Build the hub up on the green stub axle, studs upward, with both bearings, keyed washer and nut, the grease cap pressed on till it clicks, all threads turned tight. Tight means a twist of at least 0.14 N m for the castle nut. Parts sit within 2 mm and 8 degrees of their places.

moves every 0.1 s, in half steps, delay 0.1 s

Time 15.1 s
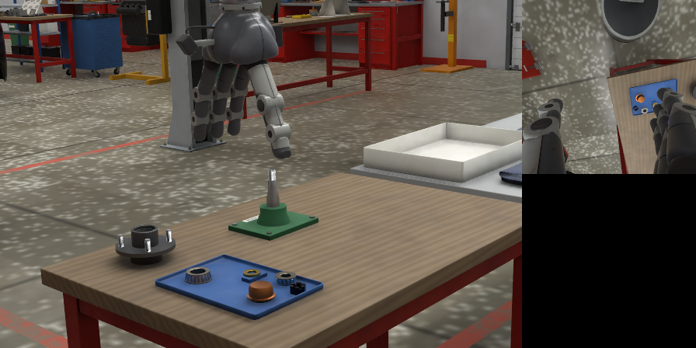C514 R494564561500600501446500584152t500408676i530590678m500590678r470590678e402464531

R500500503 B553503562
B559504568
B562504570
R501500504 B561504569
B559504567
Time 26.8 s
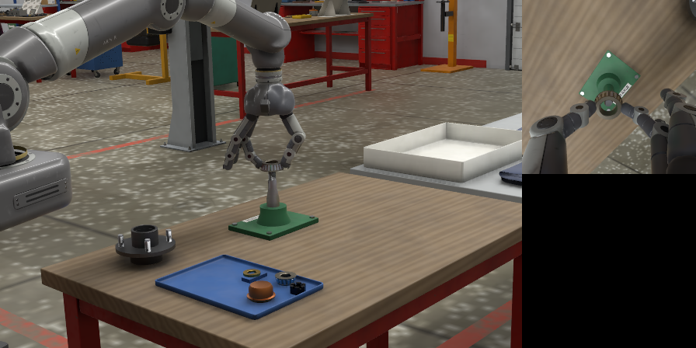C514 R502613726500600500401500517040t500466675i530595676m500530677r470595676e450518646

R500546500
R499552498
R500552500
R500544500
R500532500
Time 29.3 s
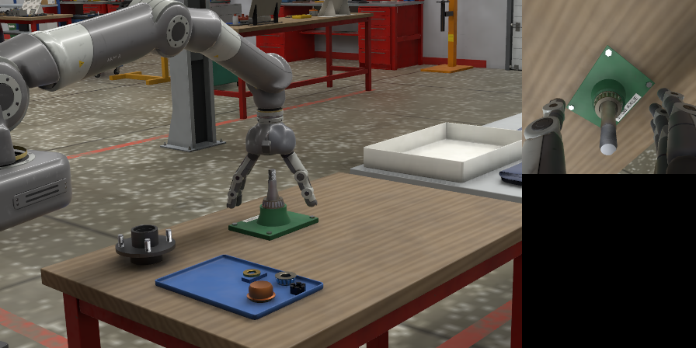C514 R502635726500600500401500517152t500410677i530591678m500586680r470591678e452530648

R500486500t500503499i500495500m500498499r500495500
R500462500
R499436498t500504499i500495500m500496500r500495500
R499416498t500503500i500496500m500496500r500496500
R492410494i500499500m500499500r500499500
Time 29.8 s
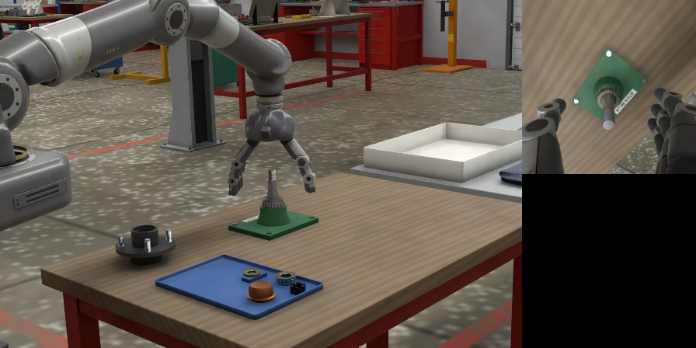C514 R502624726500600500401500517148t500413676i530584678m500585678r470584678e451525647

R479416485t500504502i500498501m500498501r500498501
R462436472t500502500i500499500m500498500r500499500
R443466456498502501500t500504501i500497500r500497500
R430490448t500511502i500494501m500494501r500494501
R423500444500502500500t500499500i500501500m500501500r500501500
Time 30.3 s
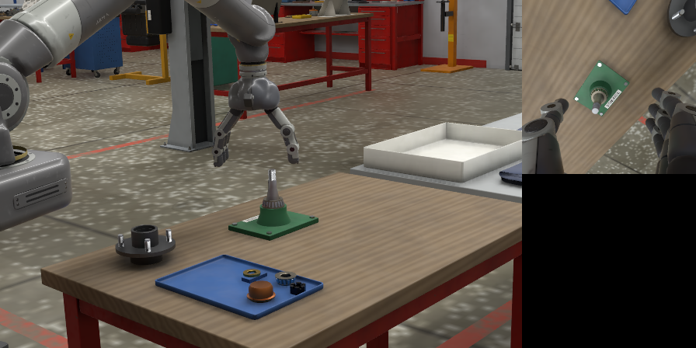C514 R491608718500600500402500517140t500418677i530581679m500581679r470581679e446503640

R420504441500504500500t500505501i500498501m500497501r500498501
R417506439t500495498i500502499m500502499r500502499
R418510441499502502500
R420514442i500502499r500502499
R422518440498502501500
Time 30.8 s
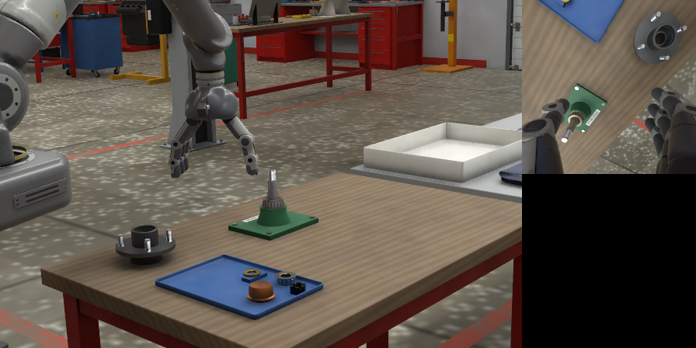C514 R469610702501600501402500520140t500418677i530581678m500581679r470581678e437483629

R420518441
R420520441499502502500
R422524442499504502500
R423528444
R428532446
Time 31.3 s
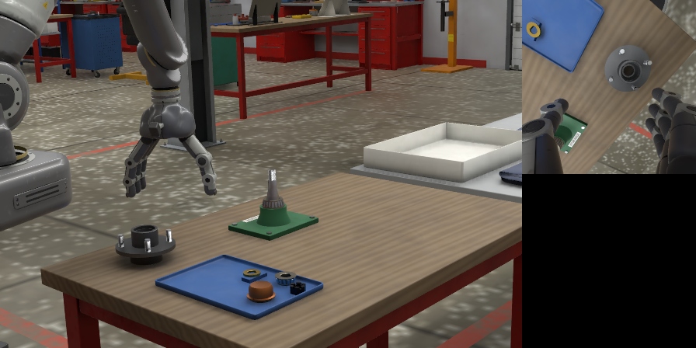C514 R447616685500600501403500523141t500417676i530581678m500581678r470581678e428473623

R438534454498502501500
R457536467
R473532481
R489518491
hold
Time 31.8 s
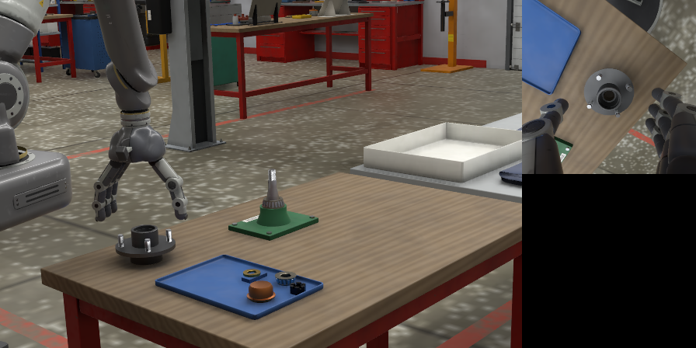C514 R434625675500600500403500524141t500417676i530581678m500581678r470581678e423471625

hold
hold
hold
hold
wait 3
R499520502
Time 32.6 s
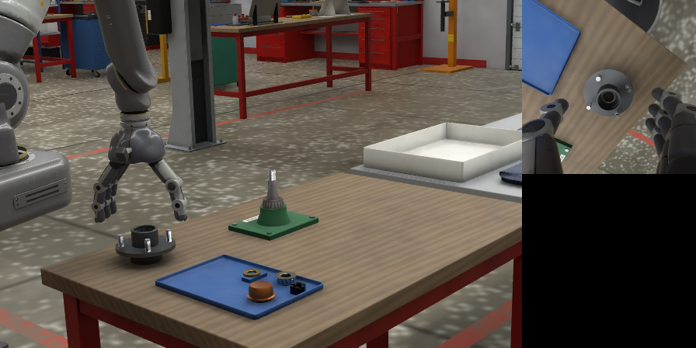C514 R434625675500600500403500524141t500417676i530581678m500581678r470581678e423471625

R497542505
R499556504
R501560502
R500558500
R500552500502500499500
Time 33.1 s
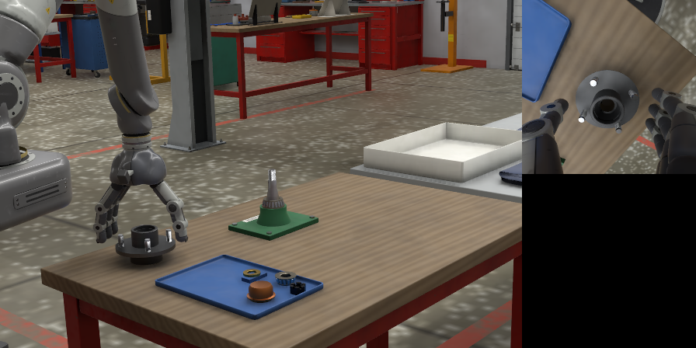C514 R433638676500600499403500524141t500417676i530581678m500581678r470581678e426479633

R500538500
R499524498
R499512498
hold
hold
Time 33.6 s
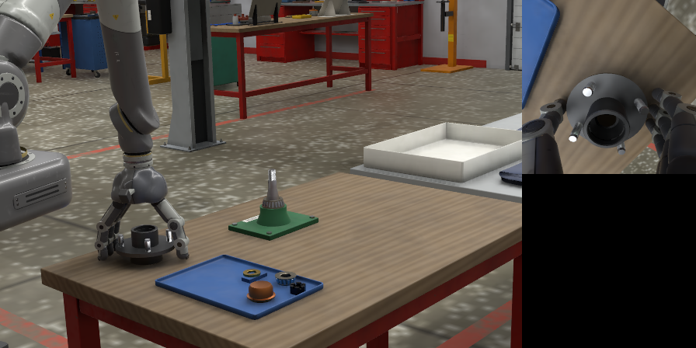C514 R434646676500600500403500524141t500417676i530581678m500581678r470581678e427485639

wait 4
Rt500509500i500492500m500492500r500492500
Rt500512500i500489500m500489500r500489500
Ri500489500m500489500r500489500
Rt500506500i500489500m500489500r500489500
Rt500493500i500489500m500489500r500489500
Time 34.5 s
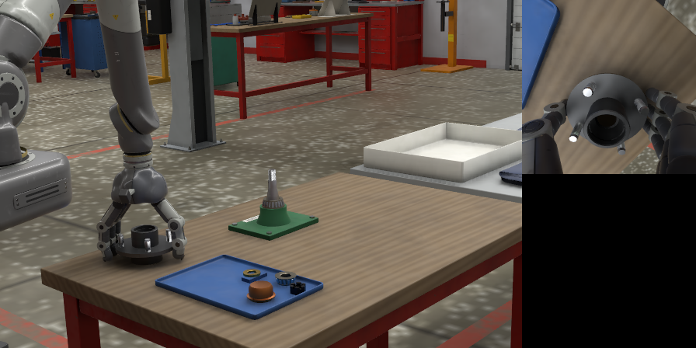C514 R434646676500600500403500524120t500426676i530569678m500570678r470569678e427485639

Ri500489500m500489500r500489500
Rt500504501i500499500m500499500r500499500
Rt500521502i500496501m500494501r500496501
Rt500534501i500490500m500488500r500490500
Rt500533500i500487500m500482500r500487500
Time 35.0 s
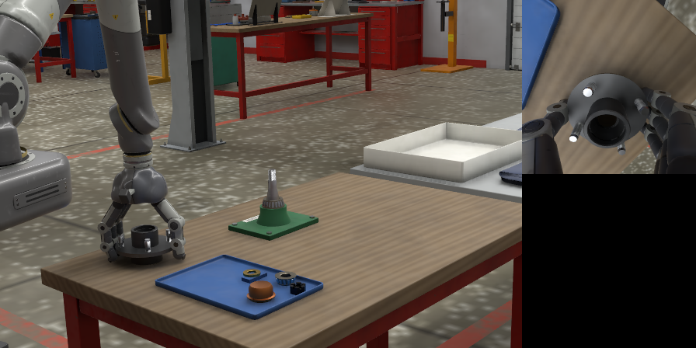C514 R434646676500600500403500524114t500427677i530559679m500564678r470559679e427485639

Rt500533499i500482499m500472499r500484499
R496498501t500534498i500481499m500471499r500484499
Ri500482499
Ri500484499
hold
R498490501
R498482501
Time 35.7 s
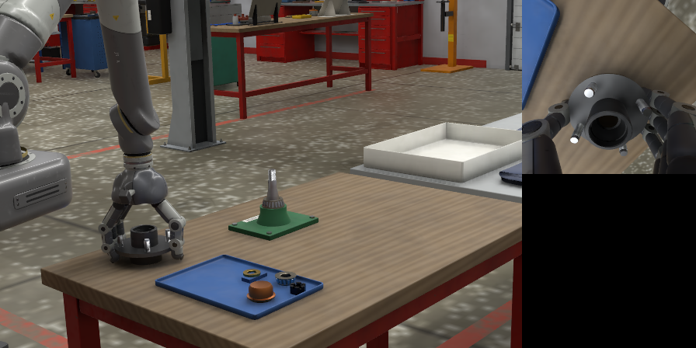C514 R434646676500600500403500524111t500429676i530556678m500564678r470555678e427486640

R505468503e495478483
R512452507e496470472
R526434517e506472463
R543428531e512476463
R559430543
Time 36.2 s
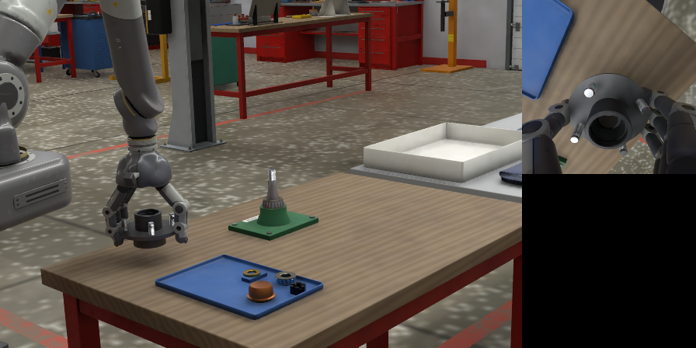C514 R437636679500600500403500524111t500429676i530556678m500564678r470555678e427481635

R564436548
R567440549
R569442550
R569446550
R569448550
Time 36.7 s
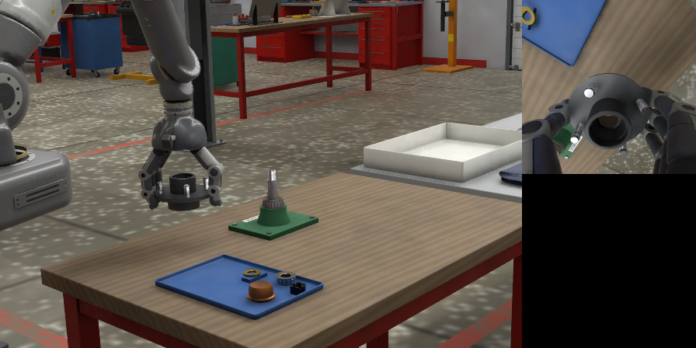C514 R456621693500600500403500523111t500429676i530556678m500564678r470555678e432479629

R572450552
R572450552
R572454552
R572456554
R572458554
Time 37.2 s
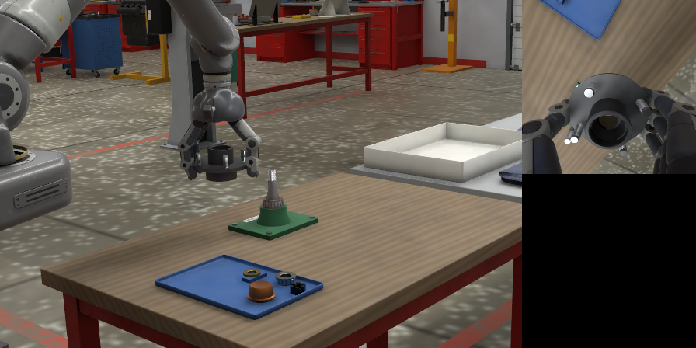C514 R476610707500600500403500524111t500429676i530556678m500564678r470555678e439486632

R575462555
R575468555
R570476552
R562488546
R546506534
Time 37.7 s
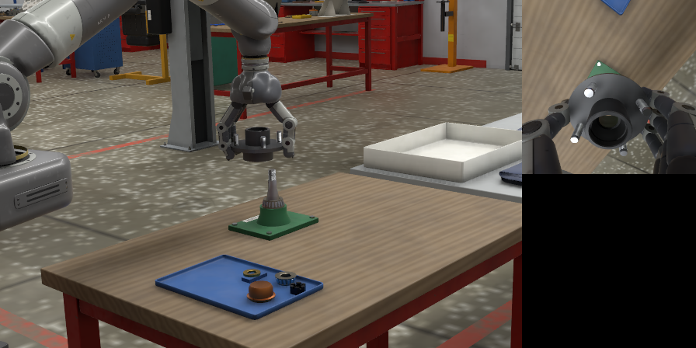C514 R496605722499600499403499523111t500429676i530556678m500564678r470555678e446503641

R529514521
R511506509
hold
hold
R499486498
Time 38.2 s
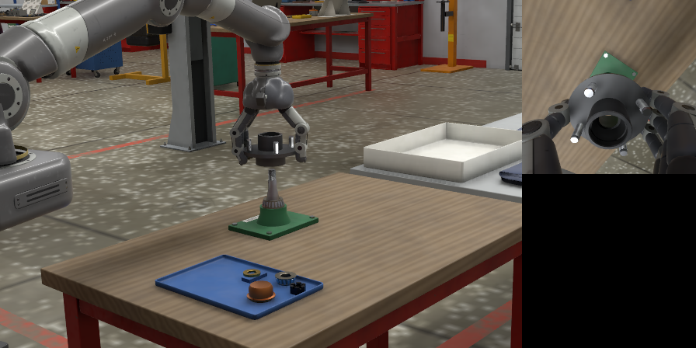C514 R501609726500600500403500524111t500429676i530556678m500564678r470555678e449516646

hold
hold
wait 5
R499486498
hold
hold
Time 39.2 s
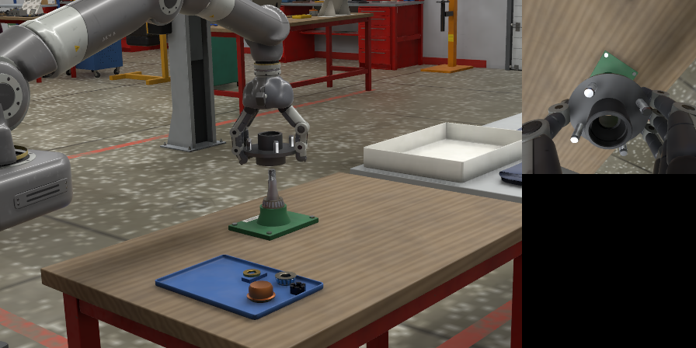C514 R501608726500600500403500524111t500429676i530556678m500564678r470555678e449515645

hold
R499494496
R501498496
R501500498
R499500498
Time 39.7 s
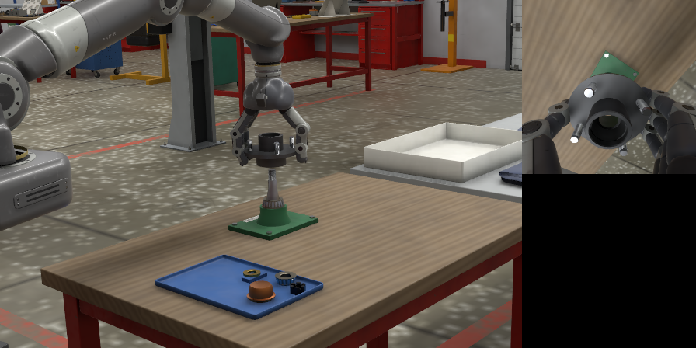C514 R502609726500600500403500524111t500429676i530556678m500564678r470555678e449515645

R498508499
R498518499
R499532498
R499540498
R498544499
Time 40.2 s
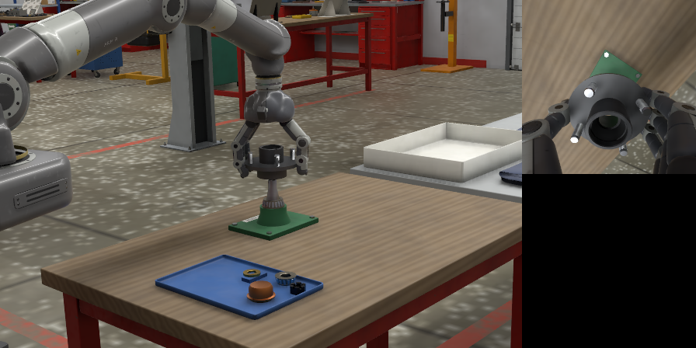C514 R502618726500600500403500524111t500429676i530556678m500564678r470555678e450519646

R498540499
R499532498
R499522498
R499514498
R498508499
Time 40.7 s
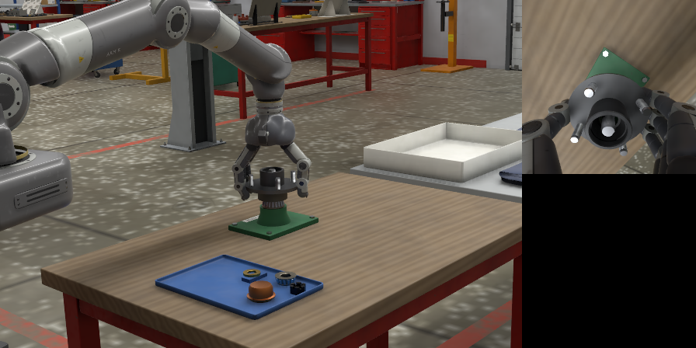C514 R502630726500600500403500524111t500429676i530556678m500564678r470555678e451526648

R498506499
R499504498
hold
hold
hold
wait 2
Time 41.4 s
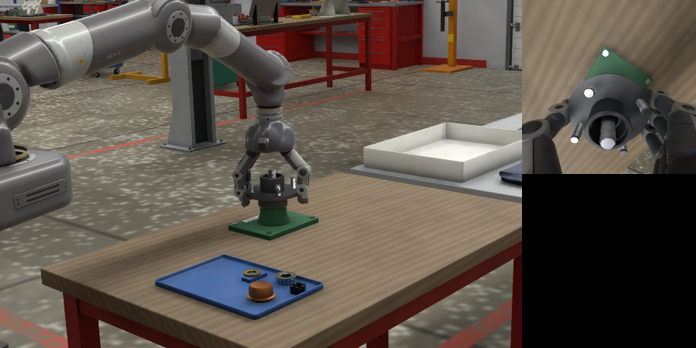C514 R502633726500600500403500524111t500429676i530556678m500564678r470555678e451528648

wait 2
R498502501t500531501i500489501m500477500r500491501
Rt500518504i500504502m500489503r500506501
R498500499t500493503i500535498m500502504r500538498
Rt500478500i500550490m500520502r500562482
Rt500480499i500555479m500522499r500551482
Rt500486498i500531484r500529484
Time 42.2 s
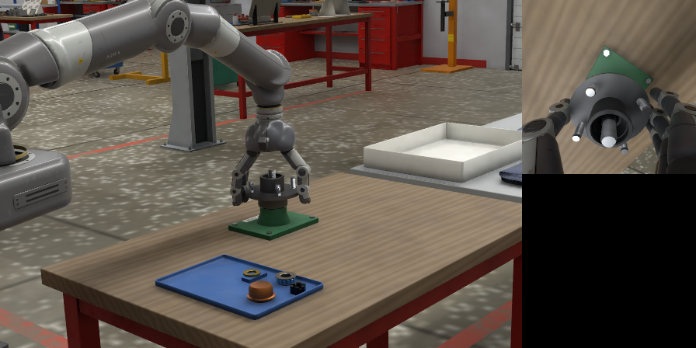C514 R502633726501600500403501524127t500422678i530588677m500572681r470592676e451528648

Rt500496500i500516489m500508498r500513490
Rt500497499i500508493r500507494
hold
R500486500t500507499m500492500
R500462500t500511500i500501499m500488500
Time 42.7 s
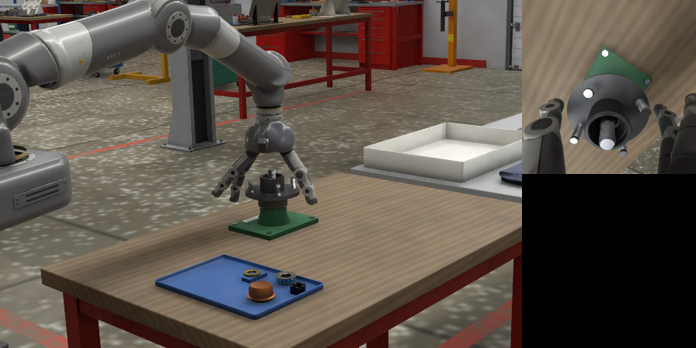C514 R501633726500600500403500524152t500408676i530624658m500590678r470624657e451528648

R499436498t500511499m500489499
R499416498t500509499m500490499
R500414487t500507499m500489499
R501426468499502502500t500506500m500488500
R504450443501504502500t500507500m500488500
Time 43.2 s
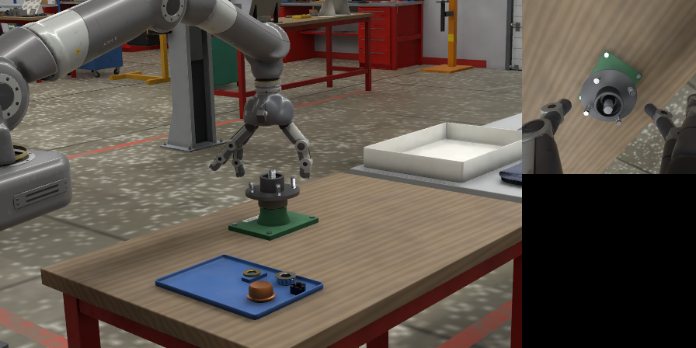C514 R501616725501600501403500523125t500423676i530625657m500572678r470624657e450516645

R506482417500506500500t500507500m500487500
R504506403498508501500t500508500m500487500
R504516401499510502500t500508500m500487500
R504520403499510502500t500509500m500488496
R504522403498508501500t500509500m500488491
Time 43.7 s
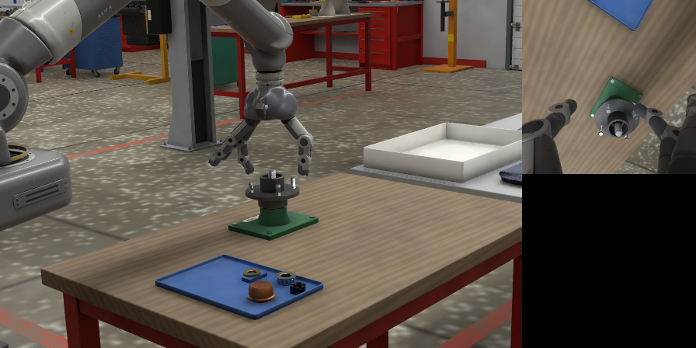C514 R503611702500600501405500530096t500433676i530625657m500552678r470624657e451497631

R504524403500508500500t500510499m500487483
R504526403500508500500t500510500m500495493
R505528405498510501500t500510500m500496493
R505530407498510501500t500512494m500498496
R505532405498508501500t500512490m500498496
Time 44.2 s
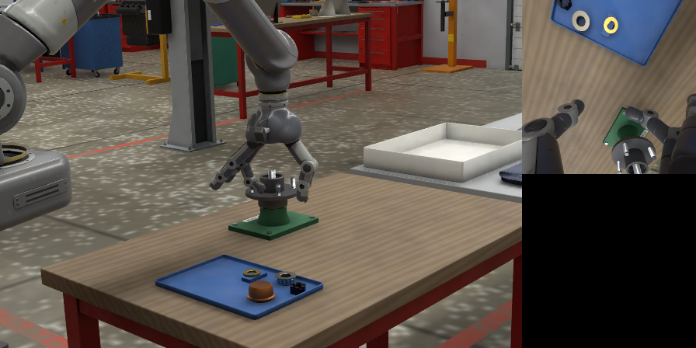C514 R504619675500600501407500538067t500446676i530625657m500536664r470624657e453487617

R503532405501508502500t500512485
R504536407501508502500t500510491m500497499
R506538408500508500500t500510499i500495504m500488496r500495504
R503542413500508500500t500499500i500500501m500501500r500501500
R503544418498508501500t500499496m500502500r500501499
